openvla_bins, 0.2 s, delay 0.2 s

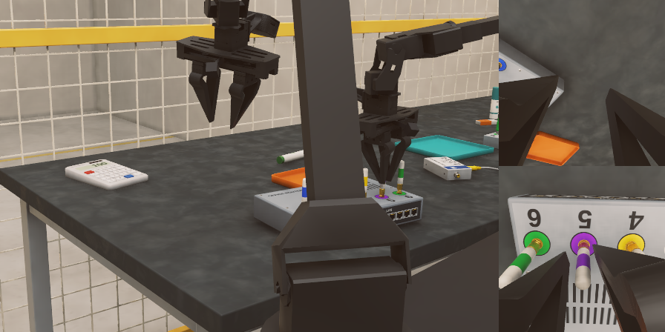R 221 15 1089, 0 96 27, -67 20 -72, 19. L -38 -72 967, -5 90 44, -85 -27 46, 36. Camera 376, 2 -97 -26

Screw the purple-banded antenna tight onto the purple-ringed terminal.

128 128 128 127 41 104 72 128 128 128 128 128 128 137
